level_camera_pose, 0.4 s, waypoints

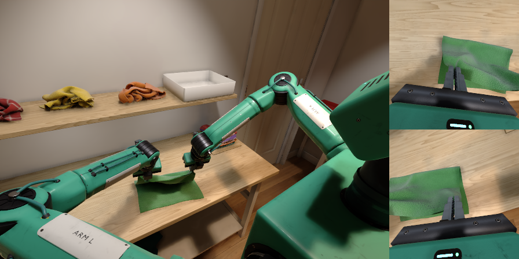R 30 617 696, -14 92 38, 93 -1 35, 3. L -169 618 625, -13 91 38, 94 -1 34, 4. Base. Camera 757, 3 51 86, 100 -7 0
R507654424486592538593499535003 L458655406487591538594499534004 B500500500

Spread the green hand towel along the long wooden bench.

R510664417486591540594499534000 L460664399487592536593499536000
